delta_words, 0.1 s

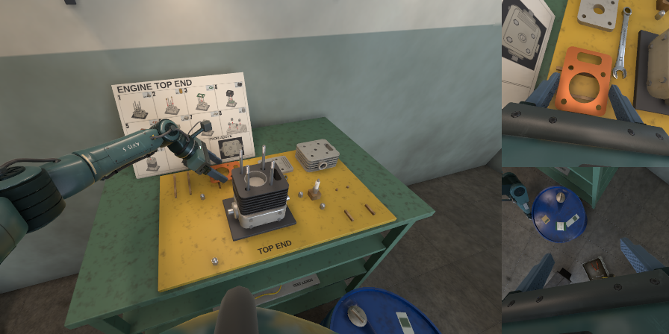R 693 328 220, -24 96 13, 46 0 89, 110. L -98 463 515, 61 77 19, 29 0 -96, 81. Base. Head -3 41. Camera 511, 0 66 75, 100 0 0

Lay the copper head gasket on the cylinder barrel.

R right 0 L right 1 up 40 near 2 close 9 B500500500 E499500
